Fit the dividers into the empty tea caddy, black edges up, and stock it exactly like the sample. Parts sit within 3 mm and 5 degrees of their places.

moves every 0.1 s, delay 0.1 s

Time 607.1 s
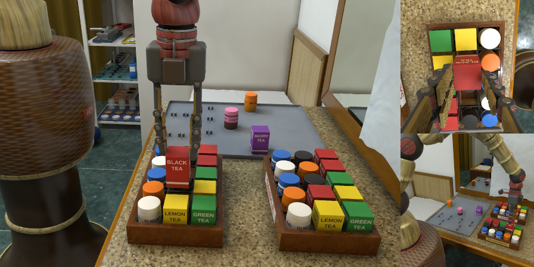C526 R486573390500600499400500504041e428432443

hold
hold
hold
R499505501
R499513501501500500500
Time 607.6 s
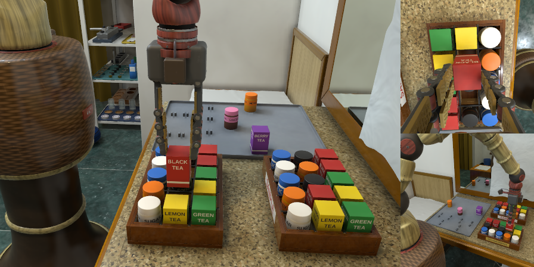C526 R487573390500600499400500504041e428432443

R499522501
R500526500
R499526501
R499520501
R499513501499499499500
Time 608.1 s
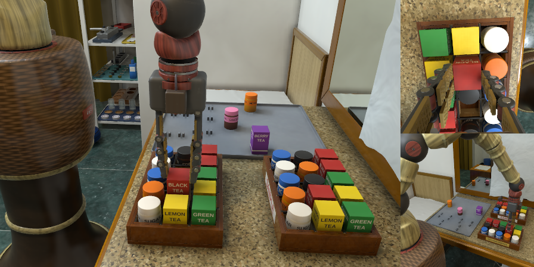C526 R487587390499600500400499504041e432441438

R499508501
R499503501
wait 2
R499498501500500500510
R499498501500500500507
hold
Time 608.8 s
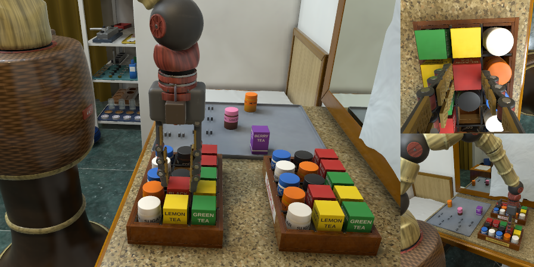C526 R487590390500600500400500503041e433442438

hold
hold
hold
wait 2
R499491501
R500484503500500500507
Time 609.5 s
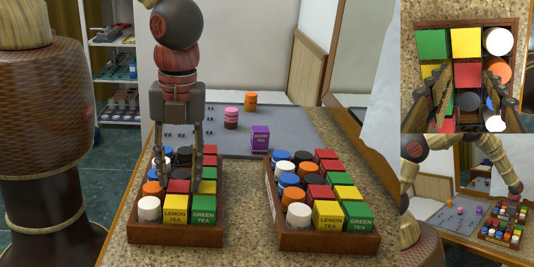C526 R487590390500600500400500503048e433442438

R502481508500499500500
R505484518500497500500
R511489533500491500500
R516494547500486500500
R519497553500483500500
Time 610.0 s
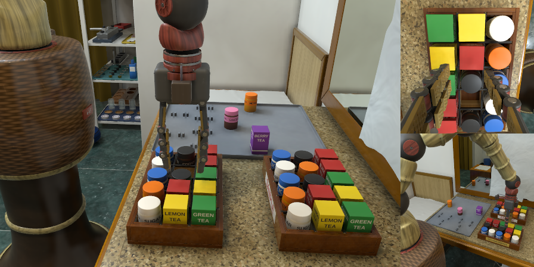C526 R490583400500600500400500494055e433436447

R520498554500483500500
R519498554500483500500
R519498554501482500500
R519498554501482500500
R519498554501483500500
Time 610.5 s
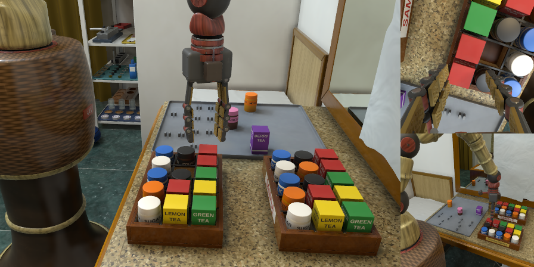C526 R501582430499600499408499462055e439433462

R519498554501483499500
R520499554501482499500
R520499554501482500500
R520499554501483500500
R520498554501483499500
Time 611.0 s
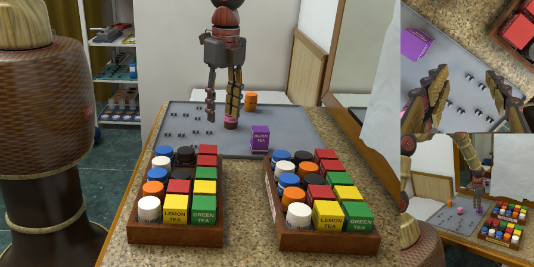C526 R512582459499600499425499434055e445434477

R519498553501482499500
R519498553501482499500
R519498553501483500500
R519498553501483500500
R520498552501482499500
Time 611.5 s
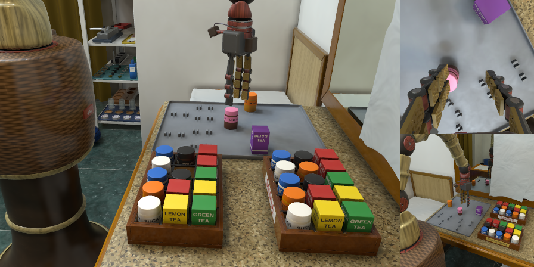C526 R521582486500600499448499415055e449436490

R519499552501482499500
R520498552501483499500
R519498552501483500500
R519499551501483500500
R517502544501485499500
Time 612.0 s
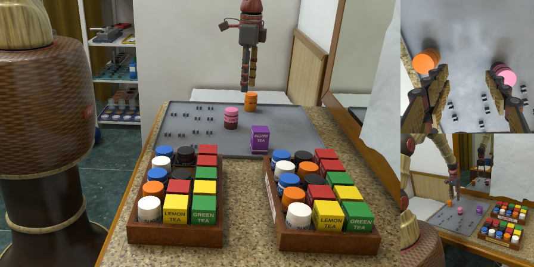C526 R532582515500600499479499402055e455441505

R512505535501488499500
R507506522501493499500
R503506510
R500504502
hold
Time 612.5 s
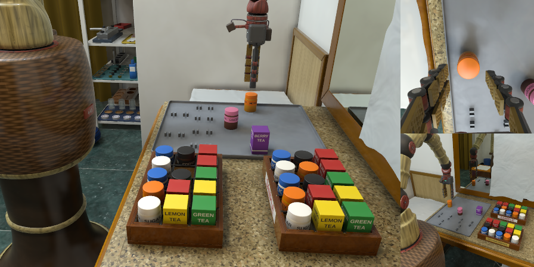C526 R538586532500600499497499400055e459448513

hold
hold
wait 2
R499498498
R499498497
hold
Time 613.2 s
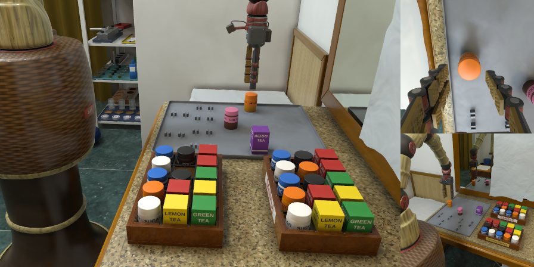C526 R539586532501600500496500400055e459448513

hold
hold
R499508499
R499517498500500500482
R499520498
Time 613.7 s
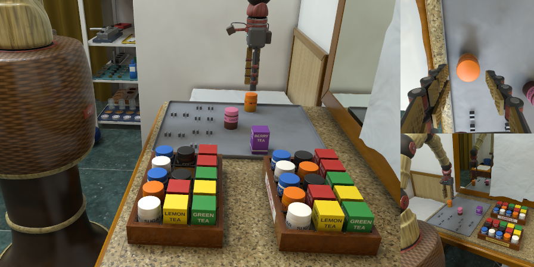C526 R538590531500600500496500400055e460451513

R500514498
R499506499
hold
hold
hold
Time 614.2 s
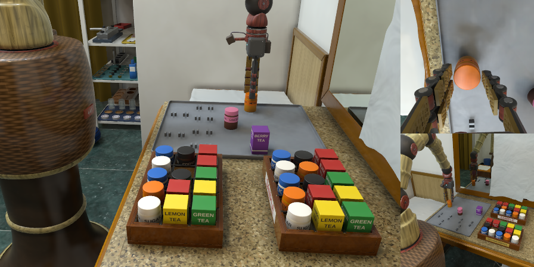C526 R539595531500600500496500400040e462454514

hold
hold
hold
R499490499
R498480499
R498464497
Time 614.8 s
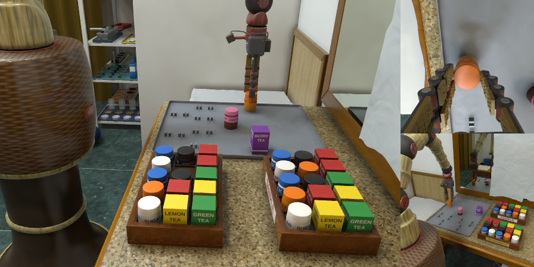C526 R539593531500600500496500400039e461453513

R496453493
R492453483
R486464471
R480479460500500501500
R478490452
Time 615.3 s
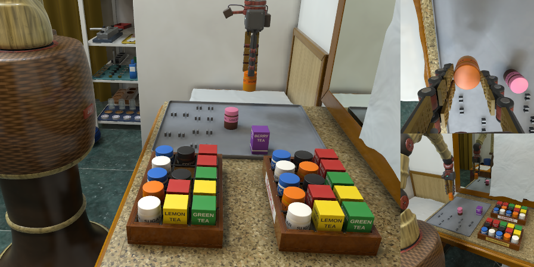C526 R533572519501600500496500400039e451436506

R477496449
R476498449
R475498450
R476498450
R476498449
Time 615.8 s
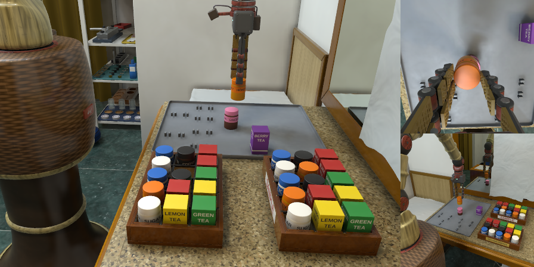C526 R522572495500600501496501400039e445430495

R476499449
R476498449
R476498449
R477498449
R477498449
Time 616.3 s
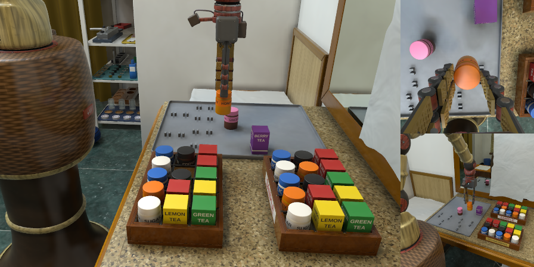C526 R510572467500600501497501400039e438426482

R477499449
R476499450
R476498450
R477498450
R477499450
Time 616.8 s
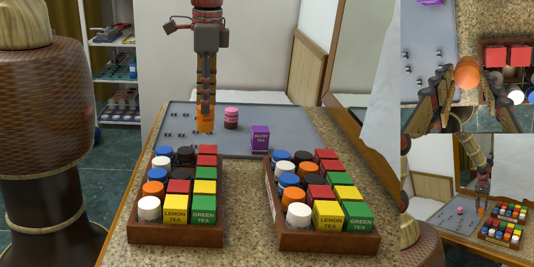C526 R498572440500600501497501400039e432425469

R478499451
R481501458498500500500
R484503466
R489505479
R495505489
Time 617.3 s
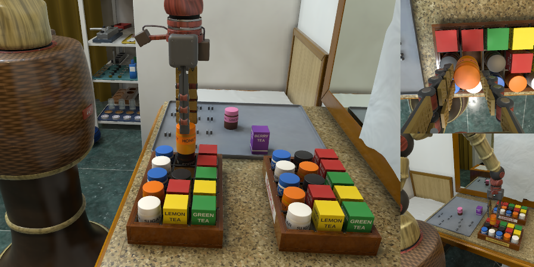C526 R487574416500600500497500400039e427426456

hold
R499499500
hold
hold
hold
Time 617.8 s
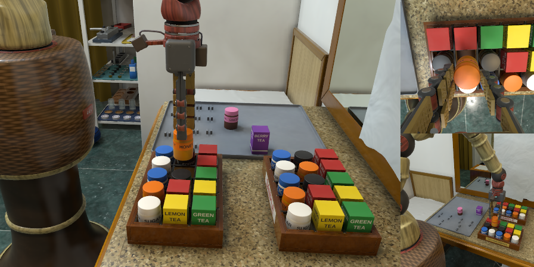C526 R487575415500600500497500400039e428427455

hold
R500498502
R500498503
R500498503
hold
hold
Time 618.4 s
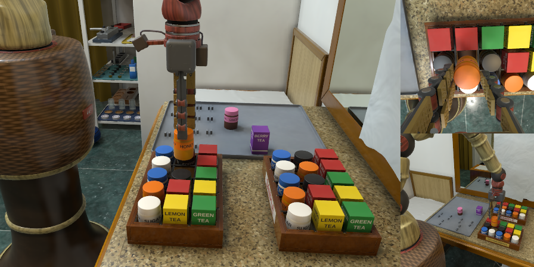C526 R487575416500600499497499400039e428427455

R500505501
R500512501
R500521501500500501500
R500525501
R499525501
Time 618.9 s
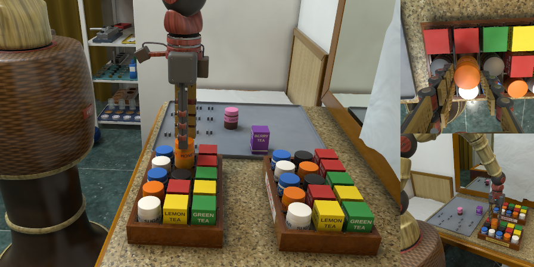C526 R488582416499600500497500400039e431431454

R499519501
R498513501
R498508502
hold
hold
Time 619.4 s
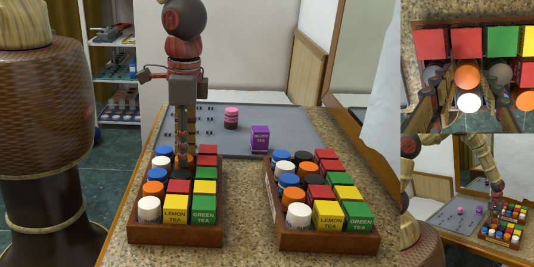C526 R488591416499600500497500400039e435437451

hold
R499499501500500500509
hold
hold
hold
hold
